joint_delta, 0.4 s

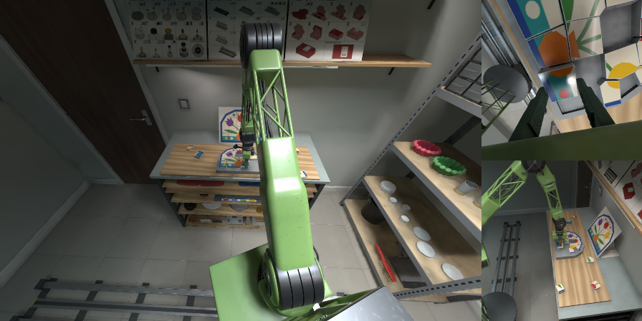R joints 12 47 121 0 12 -75, 723 -135 951, 0 0 -100, 89 -45 0, 52. Torso joints 816. Base. Camera 17 167 1740, 67 -24 -70, -34 -94 0

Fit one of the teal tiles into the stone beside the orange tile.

R501503500501496498490 B500500500
